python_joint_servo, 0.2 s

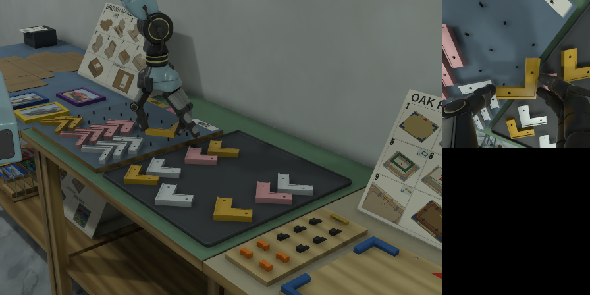R joints -55 45 -30 114 40 30 39, 572 304 76, 2 -2 -100, 75 -67 3, 81, tips 0 -53 176, 30 50 178, 0 51 179, -30 112 167. Torso joints 562. Base. Camera 118 -1204 693, 36 85 -40, 92 -39 1
arm.servo_j([-0.962, 0.785, -0.517, 1.997, 0.696, 0.526, 0.686])
arm.gripper.move(0.081)
arm.move_thumb(0.000, -0.053, 0.176)
arm.move_index(0.030, 0.050, 0.178)
arm.move_middle(0.000, 0.051, 0.179)
arm.move_ring(-0.030, 0.112, 0.167)
torso.move(0.562)
base.move(0.000, 0.000, 0.000)

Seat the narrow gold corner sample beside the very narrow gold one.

arm.servo_j([-1.006, 0.765, -0.402, 1.972, 0.564, 0.496, 0.442])
arm.gripper.move(0.066)
arm.move_thumb(0.000, -0.049, 0.176)
arm.move_index(0.030, 0.048, 0.178)
arm.move_middle(0.000, 0.048, 0.179)
arm.move_ring(-0.030, 0.111, 0.167)
